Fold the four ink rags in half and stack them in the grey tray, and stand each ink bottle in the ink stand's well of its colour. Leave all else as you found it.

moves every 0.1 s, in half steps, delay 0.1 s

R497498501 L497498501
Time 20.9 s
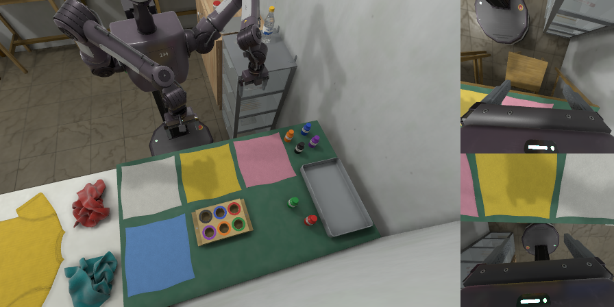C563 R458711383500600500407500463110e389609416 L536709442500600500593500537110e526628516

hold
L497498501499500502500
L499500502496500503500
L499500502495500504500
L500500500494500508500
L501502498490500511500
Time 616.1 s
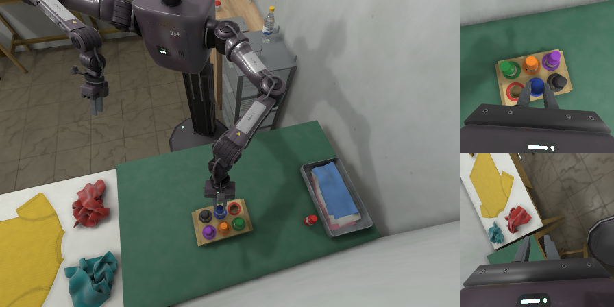C563 R366700399478587455513548587028e328618476 L499724302499589454400501503023e545655393

L499510502
L501512503
L501514503
L501516503
L501514503
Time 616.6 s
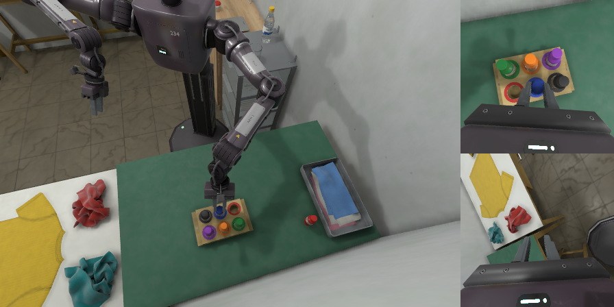C563 R366700399478587455513548587028e328618476 L499728302499589454400501503023e544656393

L501512503
L499510502
L499506502
L500502504
hold
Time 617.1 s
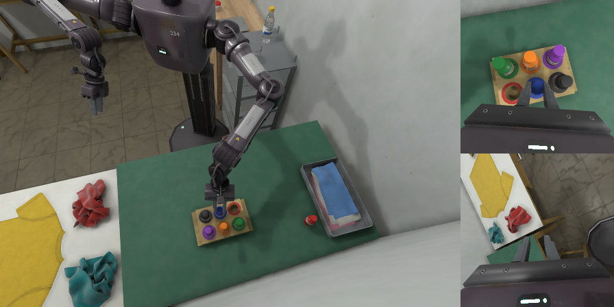C563 R366700399478587455513548587028e328618476 L499731302499589454400501503023e544657393

hold
L501500503
L501500503502500501518
hold
hold
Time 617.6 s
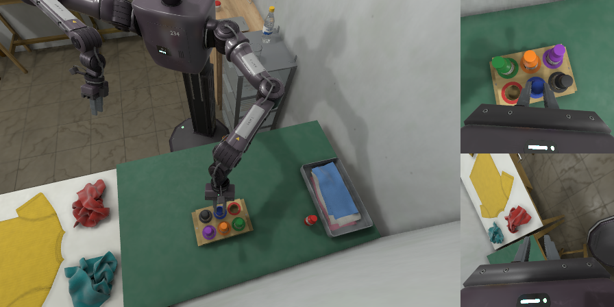C563 R366700399478587455513548587028e328618476 L499731302499589454400500503023e544657393

hold
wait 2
L499496502
hold
L499496502
L501490503
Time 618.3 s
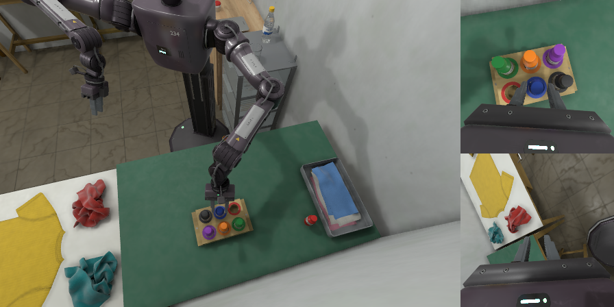C563 R366700399478587455513548587028e328618476 L499732302499589455400500503041e544657393

L501482503
L501472503
L499466502
L499476502
hold
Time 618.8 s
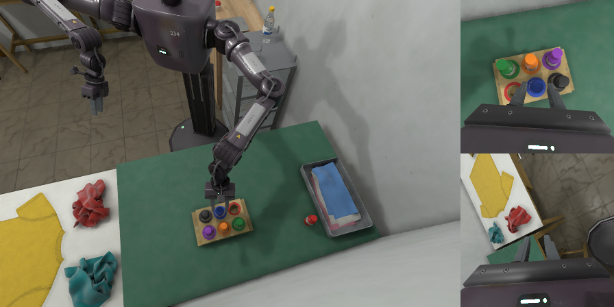C563 R366700399478587455513548587028e328618476 L499726302499589454400500503041e544655393

L501498503
hold
L501496503
L500484504
L504470502498500499500
L527464501498496499500
